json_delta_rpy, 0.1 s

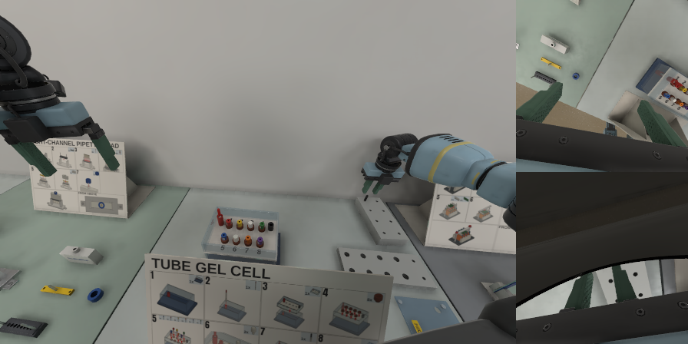R 572 -531 942, 9 -3 -100, -29 -96 1, 28. L 505 298 1201, 0 0 -100, 0 -100 0, 110. Base. Camera 156 -15 1405, 79 -13 -60, -17 -99 0

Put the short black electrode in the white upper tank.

{"right": {"position": {"x": 0.2, "y": -0.6, "z": -0.1}, "rotation": {"roll": 0.1, "pitch": 0.0, "yaw": 0.1}}}
